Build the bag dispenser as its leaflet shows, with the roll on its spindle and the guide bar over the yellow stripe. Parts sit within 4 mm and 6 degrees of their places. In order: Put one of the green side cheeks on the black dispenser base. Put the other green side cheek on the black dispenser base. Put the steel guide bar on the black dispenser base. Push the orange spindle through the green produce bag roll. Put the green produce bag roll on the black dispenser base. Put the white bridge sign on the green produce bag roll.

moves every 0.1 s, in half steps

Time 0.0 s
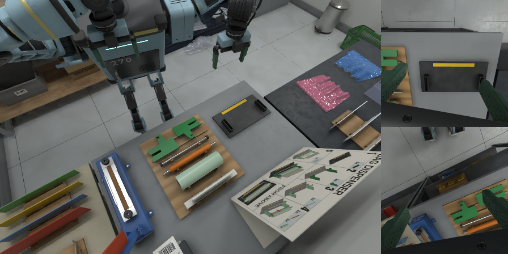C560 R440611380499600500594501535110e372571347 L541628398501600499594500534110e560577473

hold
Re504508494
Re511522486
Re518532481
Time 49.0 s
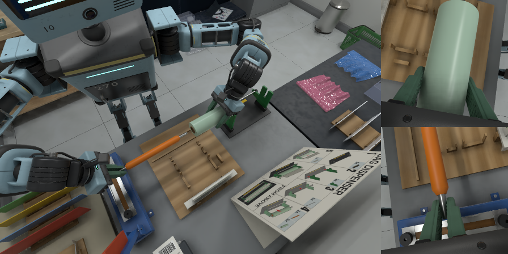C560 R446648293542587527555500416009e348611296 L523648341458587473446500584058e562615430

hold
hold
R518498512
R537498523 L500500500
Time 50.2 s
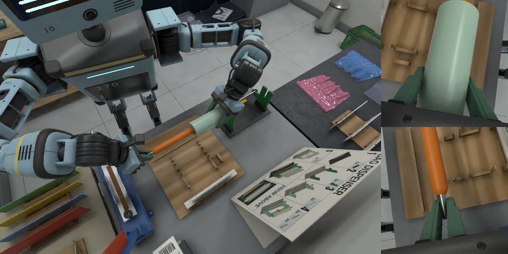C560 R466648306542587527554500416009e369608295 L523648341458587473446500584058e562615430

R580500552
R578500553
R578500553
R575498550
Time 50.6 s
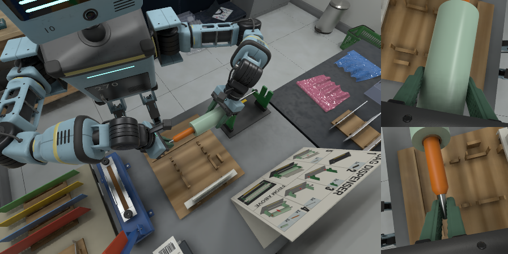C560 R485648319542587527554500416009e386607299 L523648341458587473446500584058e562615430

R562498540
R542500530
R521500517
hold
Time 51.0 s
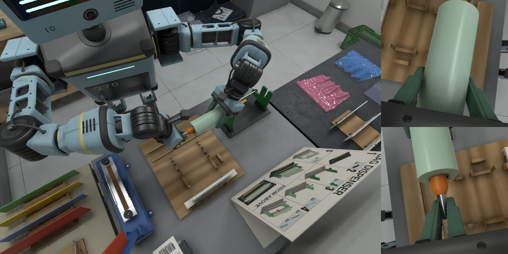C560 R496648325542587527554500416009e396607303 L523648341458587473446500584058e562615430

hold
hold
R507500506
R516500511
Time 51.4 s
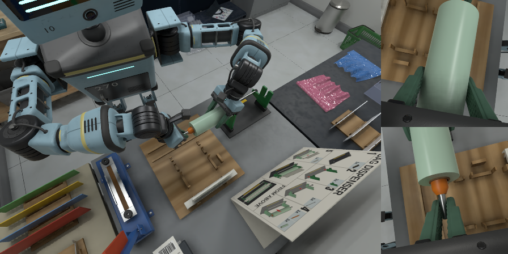C560 R497648326542587527554500416009e396607303 L523648341458587473446500584058e562615430

R519500513
R516498512
R508498508
R502500504500498500527
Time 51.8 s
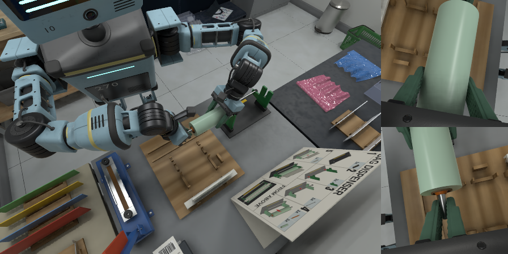C560 R500648328542587527554500416010e400607305 L523648341458587473446500584058e562615430

hold
hold
hold
hold
hold
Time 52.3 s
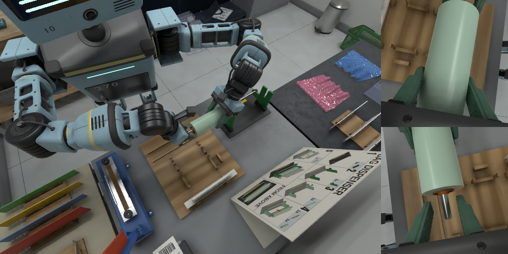C560 R500648328542587527555500416036e400607305 L523648341458587473446500584058e562615430

R498496501
R493474499e491480500
R483454497 L503496503
R453452488 L522496514497500499500
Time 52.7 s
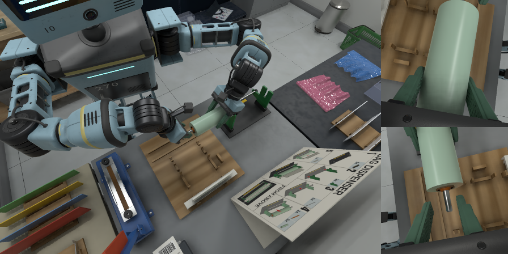C560 R498643327542587527555500416036e398603305 L523648341458587473446500584058e562615430

R424464481 L543494529493498499500
R407482473 L563492542483498497500
R401496474 L577490551475498493500
R398502473 L586490556472498491500
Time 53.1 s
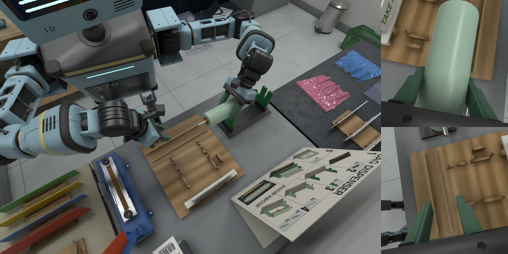C560 R477639322542587527555499416036e381602298 L538647351462584460445514582058e559616446

R398504473e399504484 L588488555471498489500e467508593
R401504474 L587488553471498489500e463514584
R405502474 L584490552472498491500e463516574
R423502479 L575494550482498493500
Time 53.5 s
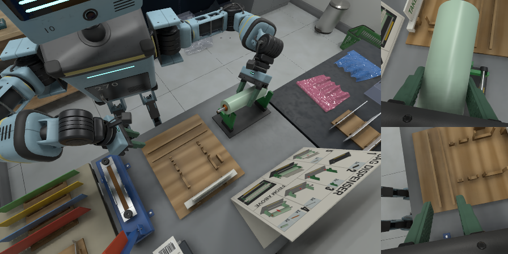C560 R457639316542586527554499416036e359603296 L557645363469576443446535577058e551618464

R446504487 L560494541491498495500
R473502492 L546502530
L535510524
L517508514500500500500
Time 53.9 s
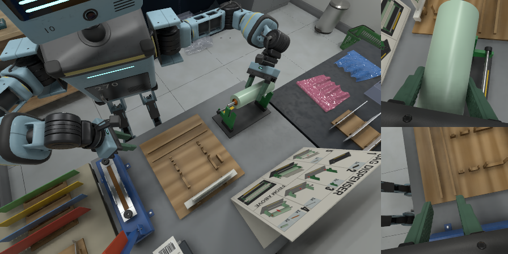C560 R451639315542587527555500416036e352604296 L565646369470576442446537576058e548619469

hold
hold
hold
L500496500
hold
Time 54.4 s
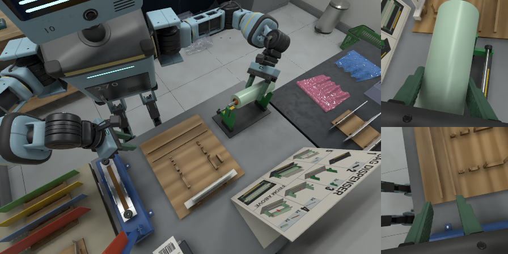C560 R452639315542587527555500416036e353604296 L566647370470576442446537576058e548619469

L500504500498500501500
L500514500496502502500
L503520501
L503520501
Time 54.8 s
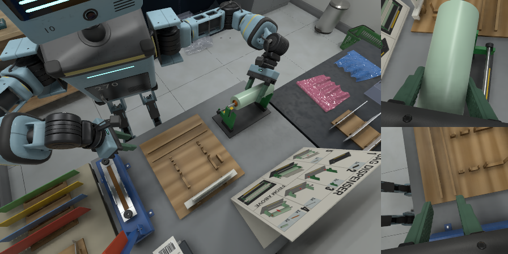C560 R452639315542587527555500416036e353604296 L566650369469574441447538576058e548619470

L501514502
L502510504
L504506505
L506502504
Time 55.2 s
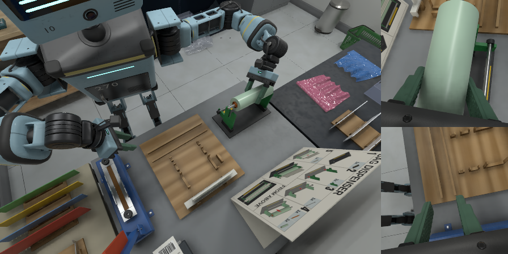C560 R452639315542587527555500416036e353604296 L567653370469575441447538576058e547619470

L505502502501500497500
L503504501506500493500
L500506500507500490500
L499508503508500488500
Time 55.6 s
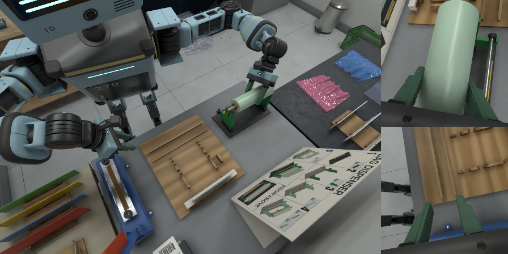C560 R452639315542587527555500416036e353604296 L568655370473578444449538577058e548618470

L499506503507500490500e500504500
hold
hold
hold
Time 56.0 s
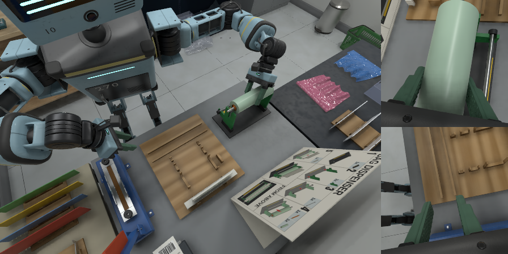C560 R452639315542587527555500416036e353605296 L568655370476580446450538578058e548619470

hold
L498500501501500502500
L496504500503498501500
L496508500503498503500
L497508499503500503500
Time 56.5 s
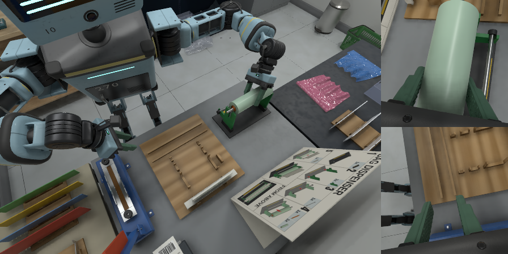C560 R452639315542587527555500416036e353605296 L567657370476581447449536578058e548619469

L500508500503500503500
L500508500503500501500
L498508501503500501500
L498508501503500501500
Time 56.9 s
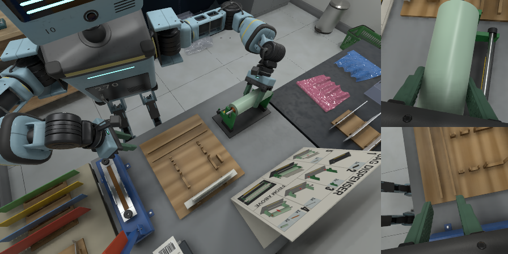C560 R452639315542587527555500416036e353605296 L567659370474582449448533579058e549618468

L501510502503500503500
L501510502503500503500
L500508500503500501500
L500508500503500501500
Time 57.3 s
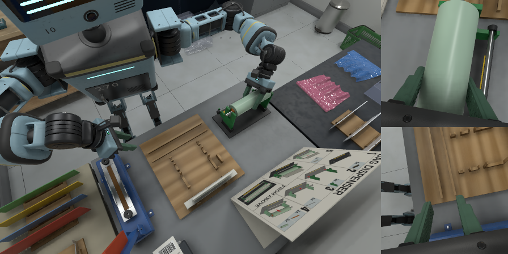C560 R452639315542587527555500416036e353605296 L567662370473583451448530580058e549618467

L500508500503500503500
L500508500
L502508499503500501500
L502508499503500501500
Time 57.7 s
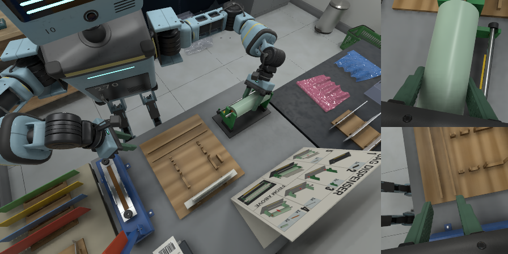C560 R452639315542587527555500416036e353605296 L567664370472583452448528580058e550618466

L499508498503500503500
L500508500503500503500
L500508500
L500508500503500501500
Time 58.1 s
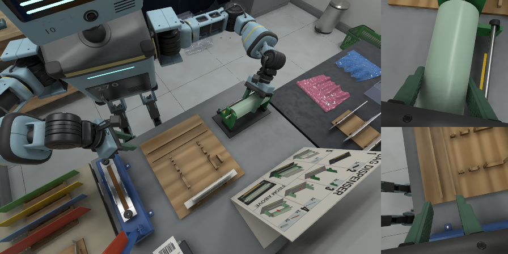C560 R452639315542587527555500416036e353605296 L567667370470584455447525581058e551618465

L500508500503500503500
L502508499503500503500
L502510499503500501500
L500510500503500501500
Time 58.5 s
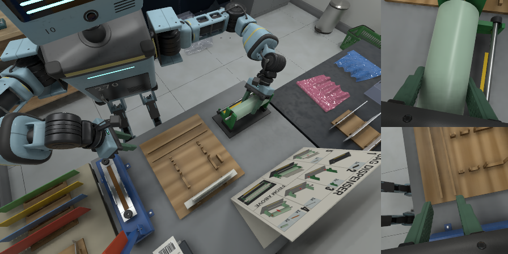C560 R452639315542587527555500416036e353605296 L567669369469585457447522582058e552618463

L500508500503500503500
L500508500
L500508500503498501500
L500506500
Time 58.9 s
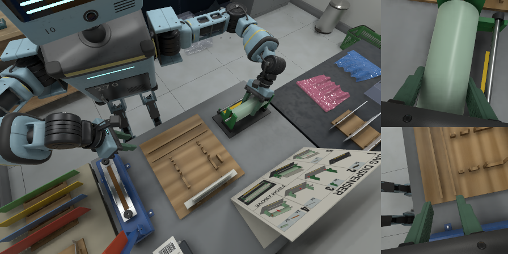C560 R452639315542587527555500416036e353605296 L568671369468585458446520582058e552618462

L501496502500500500500
hold
L500498500
hold
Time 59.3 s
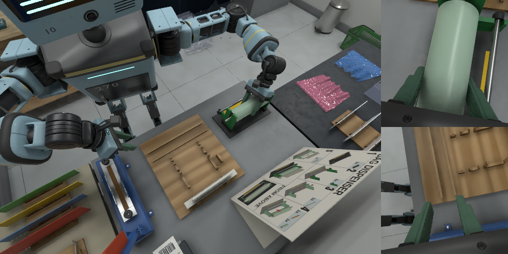C560 R452639315542587527555500416036e353605296 L568671369468585458446520582058e552618462

hold
hold
L500500500500500500520
hold
L498500501
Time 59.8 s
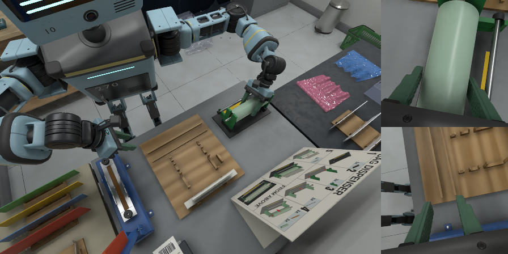C560 R452639315542587527555500416036e353605296 L568671369468585458446520582072e552618462

hold
L500494500
L500470500
L499442498
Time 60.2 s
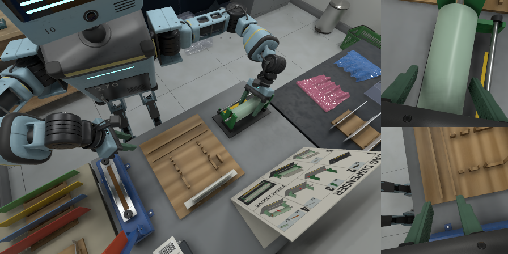C560 R452639315542587527555500416036e353605296 L567669369468585458446520582078e552618462

L498416495
L491406484
L475418459503500501500
L457440434503500503460
